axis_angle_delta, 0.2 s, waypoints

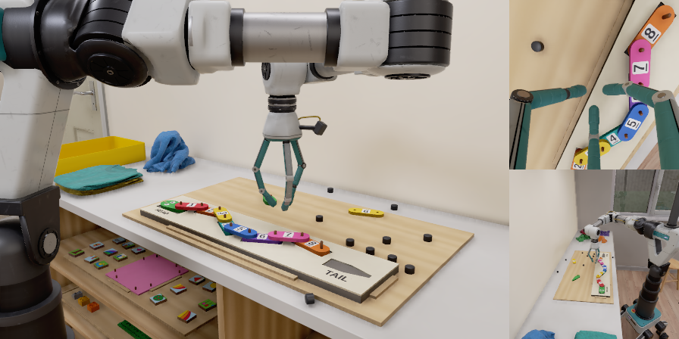R 358 -391 82, -1 1 -100, -78 63 1, 26, tips 0 -19 199, 18 10 199, -17 9 199. Base. Camera -555 -499 409, 95 18 -26, 17 -98 -2

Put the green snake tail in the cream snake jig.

position: 8.7 2.6 0.0; rotation: -0.01 -0.01 -1.00 39.2; gripper: 1.9; thumb: 0.0 0.2 0.1; index: -0.3 -0.1 0.0; middle: 0.2 -0.1 0.0
base: 0.0 0.0 0.0
